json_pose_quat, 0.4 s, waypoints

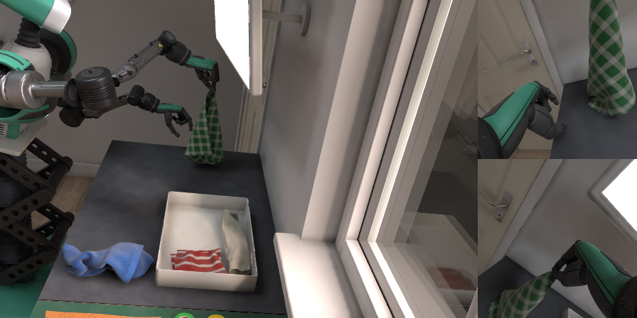R 662 33 317, 39 5 -92, 92 10 39, 0, tips 11 43 124, 17 50 125, 7 45 63, -10 43 56, -22 42 51. L 573 165 89, 50 -20 -84, -85 -33 -42, 24, tips 15 -20 124, 15 -74 126, 6 -43 74, -10 -40 66, -22 -39 60. Base. Camera 620 -1492 808, 10 89 -44, 99 -4 13
{"right": {"position": [0.662, 0.033, 0.317], "rotation": [0.131, 0.653, 0.730, 0.149], "gripper": 0.000, "thumb": [0.011, 0.043, 0.124], "index": [0.017, 0.050, 0.125], "middle": [0.007, 0.045, 0.063], "ring": [-0.010, 0.043, 0.056], "little": [-0.022, 0.042, 0.051]}, "left": {"position": [0.573, 0.165, 0.089], "rotation": [0.070, -0.769, 0.575, -0.271], "gripper": 0.024, "thumb": [0.015, -0.020, 0.124], "index": [0.015, -0.074, 0.126], "middle": [0.006, -0.043, 0.074], "ring": [-0.010, -0.040, 0.066], "little": [-0.022, -0.039, 0.060]}, "base": [0.000, 0.000, 0.000]}

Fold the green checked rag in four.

{"right": {"position": [0.661, 0.034, 0.316], "rotation": [0.131, 0.649, 0.734, 0.151], "gripper": 0.001, "thumb": [0.017, 0.060, 0.117], "index": [0.020, 0.034, 0.119], "ring": [-0.010, 0.042, 0.056], "little": [-0.021, 0.041, 0.052]}, "left": {"position": [0.572, 0.165, 0.089], "middle": [0.007, -0.043, 0.074], "little": [-0.021, -0.039, 0.059]}}
